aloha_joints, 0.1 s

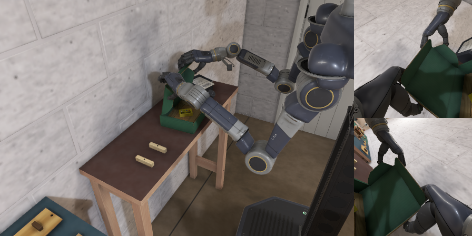R joints 43 31 -47 94 62 -42 -52, 620 -136 193, 68 23 -70, 45 61 65, 60, tips 13 8 124, 20 83 125, 4 82 126, -12 83 122, -28 84 109. L joints 7 25 -14 94 44 -45 -51, 622 51 193, 68 -24 -69, -44 62 -65, 60, tips 14 -8 124, 20 -82 125, 4 -82 126, -12 -83 122, -28 -85 109. Torso joints 620. Base. Camera 148 944 767, 36 -73 -58, -91 -42 -4
[0.114, 0.433, -0.245, 1.644, 0.768, -0.786, -0.894, 0.62, 0.014, -0.008, 0.124, 0.020, -0.082, 0.125, 0.004, -0.082, 0.126, -0.012, -0.083, 0.122, -0.028, -0.085, 0.109, 0.750, 0.545, -0.812, 1.649, 1.080, -0.730, -0.914, 0.62, 0.013, 0.008, 0.124, 0.020, 0.083, 0.125, 0.004, 0.082, 0.126, -0.012, 0.083, 0.122, -0.028, 0.084, 0.109, 0.620, 0.000, 0.000, 0.000]

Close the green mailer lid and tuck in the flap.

[0.126, 0.410, -0.259, 1.656, 0.826, -0.826, -0.936, 0.46, 0.016, -0.013, 0.124, 0.022, -0.082, 0.125, 0.004, -0.082, 0.126, -0.012, -0.083, 0.122, -0.027, -0.085, 0.109, 0.774, 0.520, -0.828, 1.661, 1.143, -0.774, -0.976, 0.43, 0.015, 0.019, 0.124, 0.021, 0.076, 0.125, 0.004, 0.078, 0.125, -0.012, 0.076, 0.122, -0.028, 0.078, 0.109, 0.620, 0.000, 0.000, 0.000]
